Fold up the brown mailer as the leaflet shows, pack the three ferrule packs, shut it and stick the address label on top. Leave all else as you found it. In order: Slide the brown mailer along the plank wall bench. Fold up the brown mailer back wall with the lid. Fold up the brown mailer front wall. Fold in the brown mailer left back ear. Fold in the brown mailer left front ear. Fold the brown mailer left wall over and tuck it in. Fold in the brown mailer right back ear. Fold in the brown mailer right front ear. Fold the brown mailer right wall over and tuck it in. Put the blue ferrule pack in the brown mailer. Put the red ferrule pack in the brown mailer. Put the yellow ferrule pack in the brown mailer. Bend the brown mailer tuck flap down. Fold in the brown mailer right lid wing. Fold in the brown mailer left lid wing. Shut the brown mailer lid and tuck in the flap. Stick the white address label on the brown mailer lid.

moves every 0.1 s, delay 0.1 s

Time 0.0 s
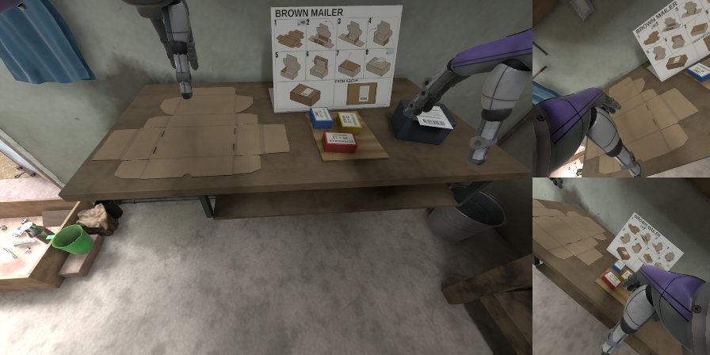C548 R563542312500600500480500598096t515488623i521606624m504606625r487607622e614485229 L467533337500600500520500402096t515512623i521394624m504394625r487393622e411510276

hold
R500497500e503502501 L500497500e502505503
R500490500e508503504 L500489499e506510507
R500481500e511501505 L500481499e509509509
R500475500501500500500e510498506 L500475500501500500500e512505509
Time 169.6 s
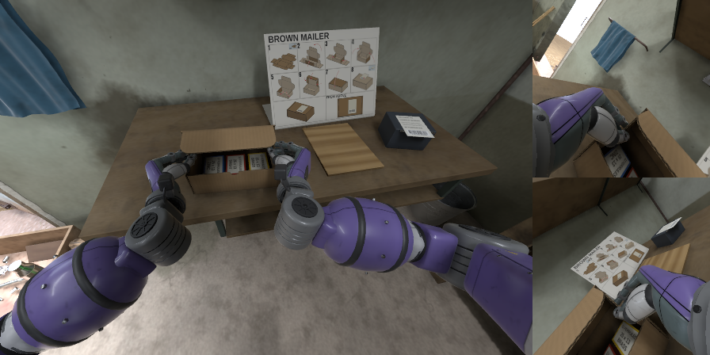C548 R505580346442522578580500560003t515538624i522557626m504555625r488561621e583581281 L453579339537522590593500463005t515464625i522444627m505445625r487442621e404585239

Lt500501499i500494500m500497500r500497500
Lt500505500i500492500m500494500r500494500
Ri499489496m500498499 Lt500508500i499487498m500492500r500492500
Lt500506500i499491497m499493500r500494500
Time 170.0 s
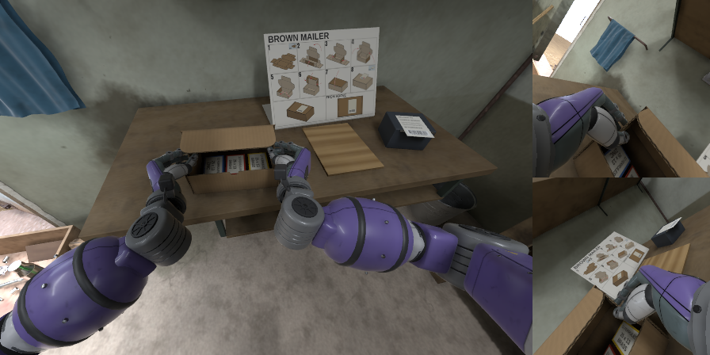C548 R505579346442522578580500560003t515538624i522557626m504555625r488561621e583581281 L454580339537523590592500462012t515466624i521437628m505441625r487438621e404585239

Li500500498m499495500r500498501
L498500498500501500500t500502500m499496499
L493500486501508499500t500502500i500503500m500496499e486496476
L487499475502514500500t500504500i500499500m500496500r500498500e473489457
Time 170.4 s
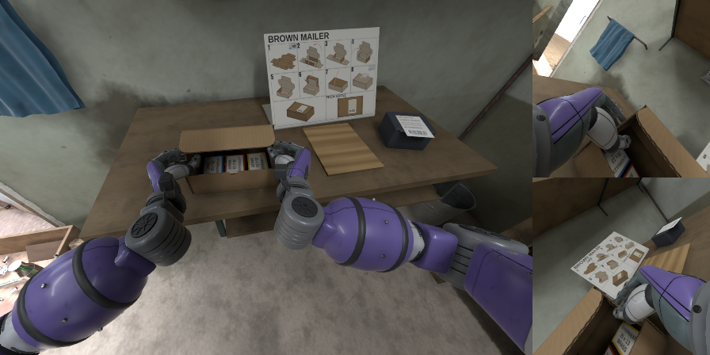C548 R504579346442522578580500560002t516538624i522556626m504555625r488561621e583581281 L454580339538523590592500461025t515472624i521431625m504433625r487432622e404584239

L483495478500516505500t500509500i500493500m500493501r500492500e466475463
L481491489499516510500t500513500i500488500m500489501r500488500e465462478
Ri498488495 L481488496498515512500r500489500
L481489497498514513500
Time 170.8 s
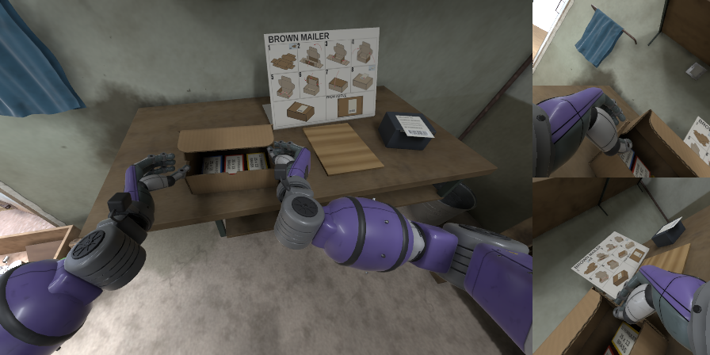C548 R504579346441522578580500560002t516538624i522556626m504555625r488561621e583581281 L448578331554526580582506443040t515480624i521426625m504425625r487425622e391575225

L485488498497513514500
Ri499490496 L490487500496511514500
L496485504495509515500
L502485506494508516500
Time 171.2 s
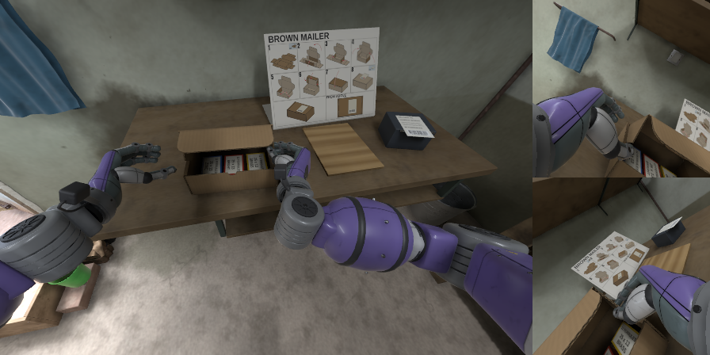C548 R504579346441522578580500560002t516538624i521555625m504555625r488561621e583581281 L442573330562540567567517428052t514486624i521420625m504419626r487419622e382559222

L505485507493507516500
L506484507493507517500
L506484507494507517500
L506485507494507516500
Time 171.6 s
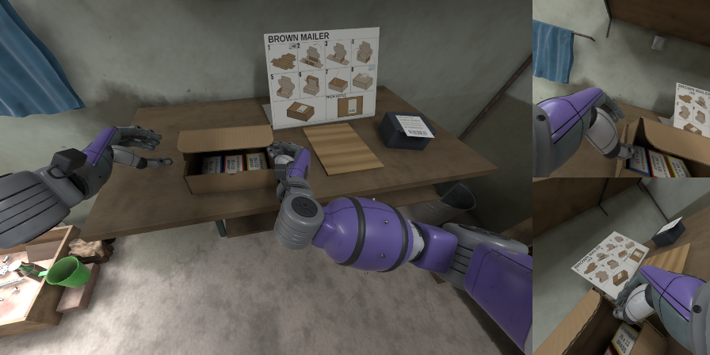C548 R504579346441522578580500560002t516538624i521555625m504555625r488561621e583581281 L444568332557560556554525419052t515486624i521420625m504419626r487419622e380550228

L506485507494507516500e502484522
L507485507493508517500
L506485507493507517500
L506485507494507517500
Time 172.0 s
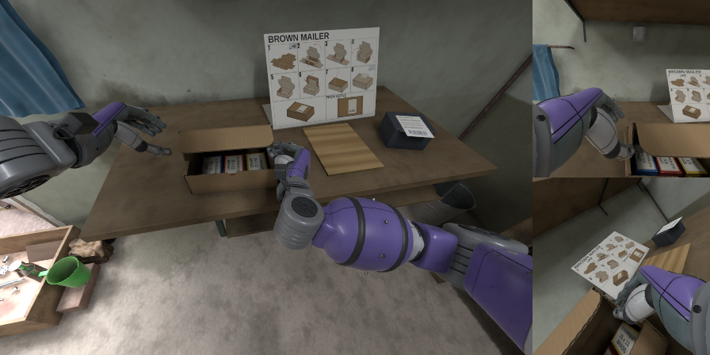C548 R504580346441522578580500560002t516538624i521555625m504555625r488561621e583581281 L446562335545577544538528412052t515486624i521420625m504419626r487419622e381544238

Rt500509497m500499500 L506485507494507516500
L510486508493507516500t500503500i500497500m500498500r500498500
L521491509489506513500
L533495511486504509500e529483548
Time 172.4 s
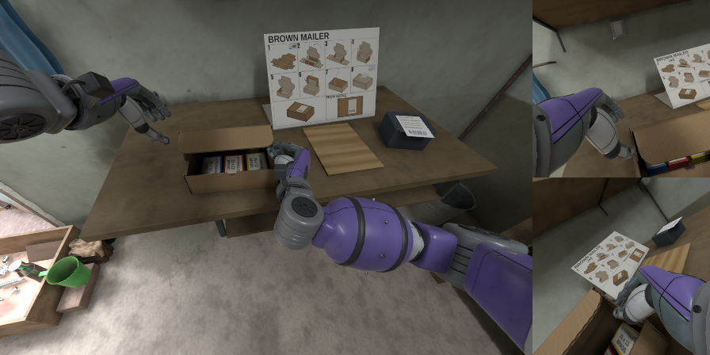C548 R504580346441522578580500560002t515538624i521555625m504555625r488561621e583581281 L449556338527591530521525405054t514488624i521419625m504418626r487418622e387537254

L540498512484502508500
L542499512483502508500
L542500511483502507500
L542500511483502507500
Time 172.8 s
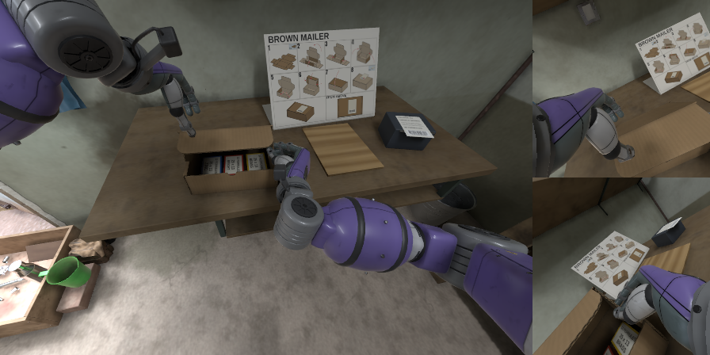C548 R504580346441522578580500560002t515538624i521555625m504555625r488561621e583582281 L464555341518598509516506401057t514489624i521417625m504417626r487417622e399532270

L542500511483503507500
L541501511484503507500e556481530
L535505509487502506500
L526511507490501505500
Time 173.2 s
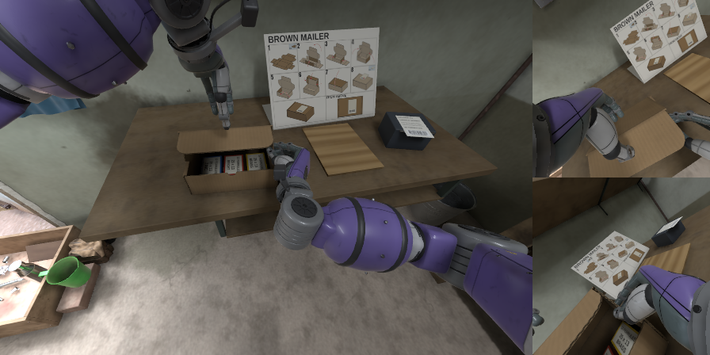C548 R504580346441522578580500560002t515538624i521555625m504555625r488561621e583582281 L481555345508598483512482402057t514489624i521417625m504417626r487417622e421525285

L513519504
L504523502
L499517500500500500500
hold
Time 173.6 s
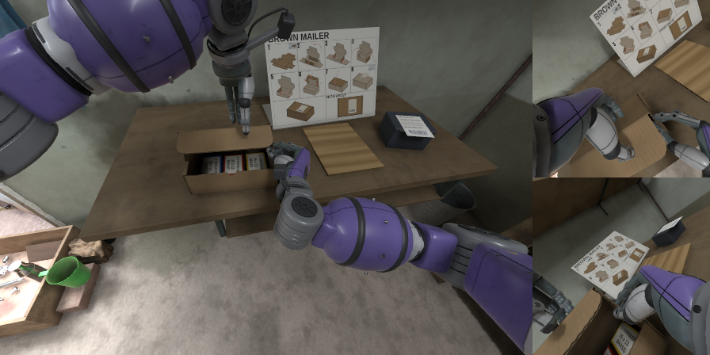C548 R504580346441523578580500560002t515538624i521555625m504555625r488561621e583581281 L488562346503596474512474404057t514489624i521417625m504417626r487417622e431526289

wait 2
Rt501505499i500495498m500499500
Rt500499500i500499500m500499500
Ri500501500m500501500r500501500
Rt500499500i500502500m500502500r500502500
Rt500498500i500502500m500503500r500503500
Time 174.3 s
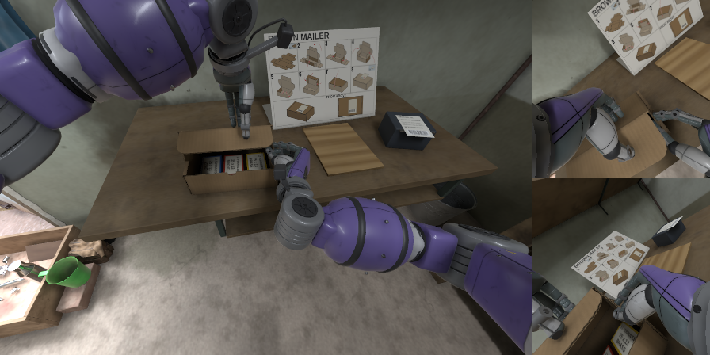C548 R504580346441523577580500561005t515536625i521557626m504555625r488561621e583581281 L488564346503596474512474404057t514489624i521417625m504417626r487417622e431527289

Rt500497500i500502500m500504500r500504500
Rt500492500i500508500m500509500r500508500
Ri500509499
Ri500506500m500505500r500503501 Lm501500500
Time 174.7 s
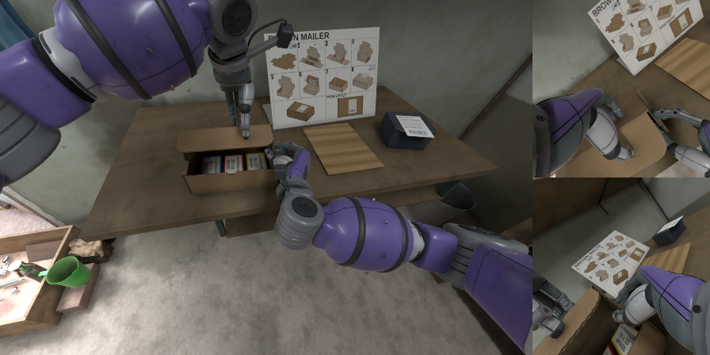C548 R504580346441523577579500561016t515531625i521562626m504563625r488568621e583581281 L488564346503596474512474404057t514489624i521417625m504417626r487417622e431527289

Rr500499501
Ri500499500r500496500
hold
R506500493501496500500t500495500i500504500m500505500r500503500e513499490 Lm500499499
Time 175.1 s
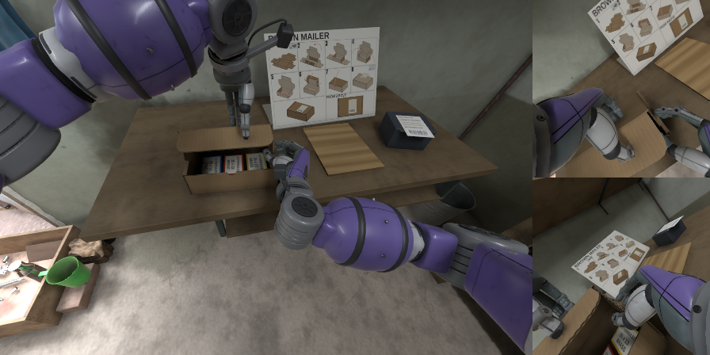C548 R504580346441523577579500561022t515528624i521566625m504565625r488567621e583581281 L488564346503596474512474404057t515489624i521417625m504417626r487417622e431527289

R515500481501489501500t500489500i500510500m500511500r500510500e535495474
R522497479501484498500t500485500i500515500m500515500r500513500e547486468
R522492489501484492500t500483500i500517500m500517500r500514500e544478474 Lm499500500
R521489498501484488500t500487500i500513500m500513500r500513500e541468483 Lt501500500
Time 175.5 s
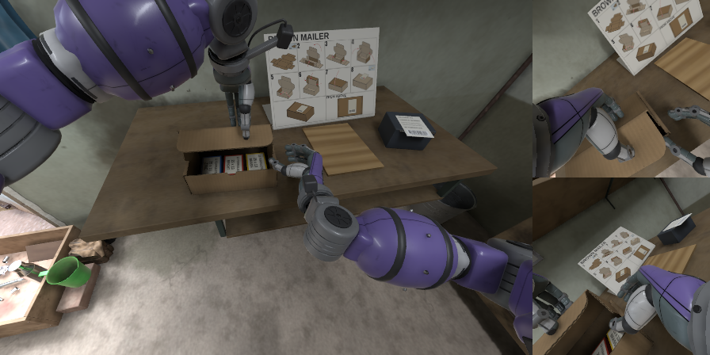C548 R510579339430523567569498573047t515516625i521578625m504578625r488578621e595579273 L488564346503596474512474404058t515489624i521417625m504416625r487417622e431527289

R520488501501485487500 Lm500501501
R519489503502486487500
R515490506502487486500i500501500
R510494510502488485500
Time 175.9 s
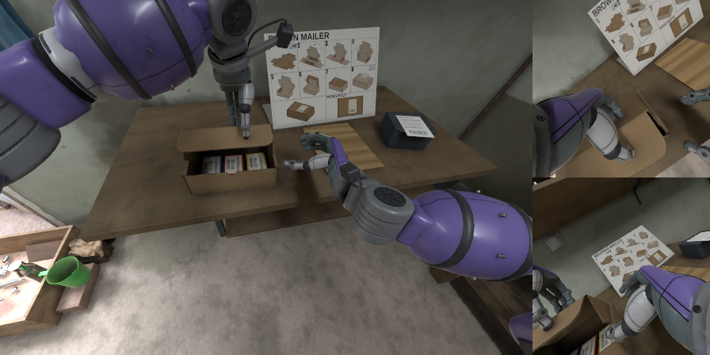C548 R518574340422538550547483586067t515506625i521588626m504588625r488588621e613560267 L488564346503596474512474404058t515490624i521417625m504417626r487417622e431527289

R507495514502488484500
R505496515502488485500
R504496515503488485500
R503497515503489484500
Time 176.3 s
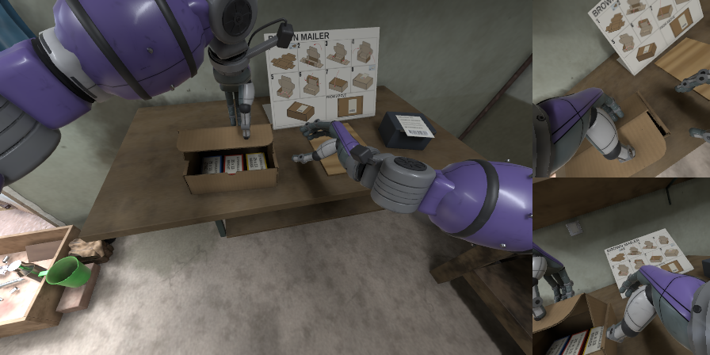C548 R520573345424552539529472592068t515506625i521588626m504588625r488588621e615552268 L488564346503596474512474404058t515490624i521417625m504417625r487417622e431527289

R503497515503489484500
R504496515503488484500
R504496515503488484500
R503496515503489484500
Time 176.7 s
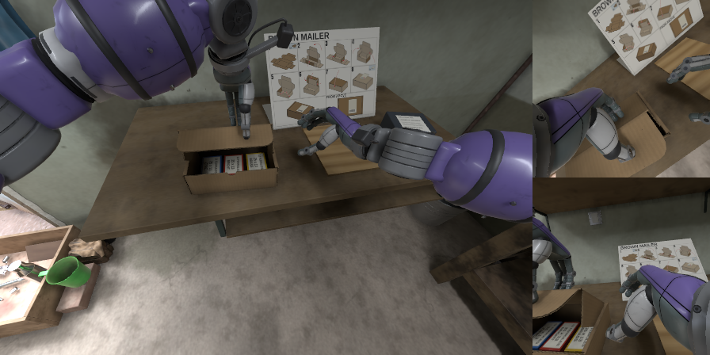C548 R522573351433568530505464593068t515506625i521588626m504588625r488588621e616546271 L488564346503597474512474404058t515490624i521417625m504417626r487417622e431527289

R502497514502489484500 Lm500501499
R502497514502489484500
R503496514503488485500
R499499514502487485500 Lm499501500
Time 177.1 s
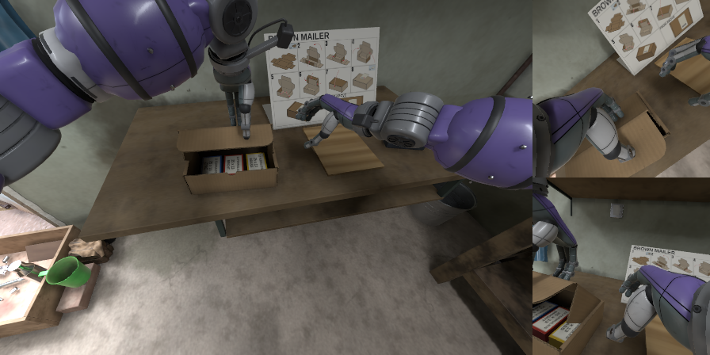C548 R524572357445581522481462591068t515506625i521588626m504588625r488588621e614541276 L488564346503596474512474404058t515490624i521417625m504417625r487417622e431527289

R492503514501487486500e485489522
R486505514500486487500 Lt500499500
R484505515500485487500
R483507515499485487500
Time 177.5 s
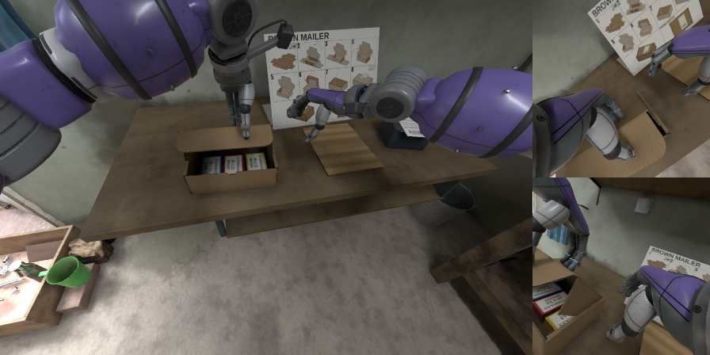C548 R520573362459590514457467584068t515506625i521588626m504588625r488588621e608537284 L488564346503596474512474404057t515490624i521417625m503418625r487417622e431527289

R483506515499484487500 Lm500500501
R484506514500485487500 Lm501500501
R484506513500485487500
R483506513500485487500
